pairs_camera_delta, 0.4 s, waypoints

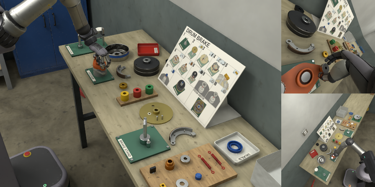R -185 -146 1568, 1 81 59, 84 31 -44, 35, tips 12 15 104, 20 63 105, 5 63 105, -8 34 55. Base. Camera 898, 0 -81 -59

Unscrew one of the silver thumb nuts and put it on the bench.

position x=-3 y=+0 z=+1 rotation rx=-0.2 ry=+48.3 rz=+36.0 grip=-1 thumb thumb_x=+0 thumb_y=+0 thumb_z=+0 index index_x=+0 index_y=+0 index_z=+0 middle middle_x=+0 middle_y=+0 middle_z=+0 ring ring_x=+0 ring_y=+0 ring_z=+0 | base forward=+0 left=+0 turn_left=+0.0
